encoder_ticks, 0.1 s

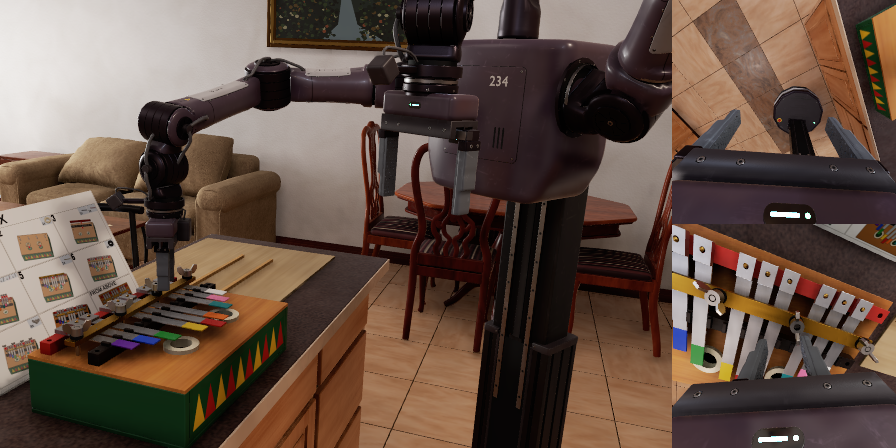R joints 89 43 -105 66 -75 6 147, 574 -336 166, 0 0 -100, -55 -83 0, 42. L joints 144 31 -132 104 -71 41 153, 477 184 411, 0 0 -100, 0 -100 0, 110. Torso joints 919. Base. Camera 1025 682 548, -62 -75 -24, -77 63 5
3062,2538,856,2801,1189,2112,3725,42,3690,2402,542,3232,1245,2511,3785,110,919,0,0,2048

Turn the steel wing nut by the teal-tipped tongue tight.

3074,2504,826,2792,1206,2129,3656,42,3687,2402,541,3231,1247,2509,3785,110,920,0,0,2048
